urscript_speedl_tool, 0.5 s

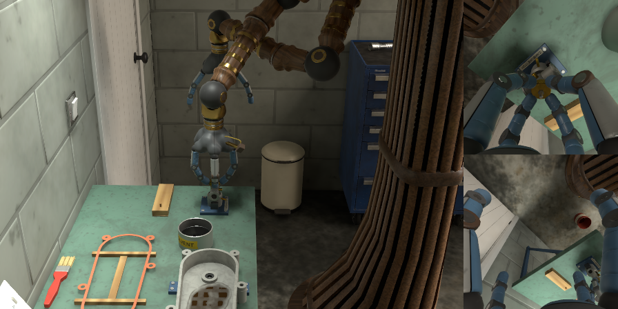R -42 768 1985, 0 100 0, 4 0 -100, 195, tips 0 -110 179, 109 0 179, 0 109 179, -109 0 179. L -54 892 1619, 0 100 0, 5 0 -100, 28, tips 0 24 179, 23 0 178, 0 -24 178, -24 0 179. Camera 995, 0 45 90, 100 0 0

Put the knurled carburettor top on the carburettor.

speedl(in_tool([0.000, 0.000, 0.000, 0.00, 0.00, 0.00]), a=5) # right
rq_move(0) # right
set_thumb([0.000, 0.000, 0.000]) # right
set_index([0.000, 0.000, 0.000]) # right
set_middle([0.000, 0.000, 0.000]) # right
set_ring([0.000, 0.000, 0.000]) # right
speedl(in_tool([0.000, 0.000, 0.001, 0.00, 0.00, -0.25]), a=5) # left
rq_move(211) # left
set_thumb([0.000, 0.023, 0.009]) # left
set_index([0.033, 0.000, 0.015]) # left
set_middle([-0.002, -0.033, 0.015]) # left
set_ring([-0.033, -0.001, 0.015]) # left
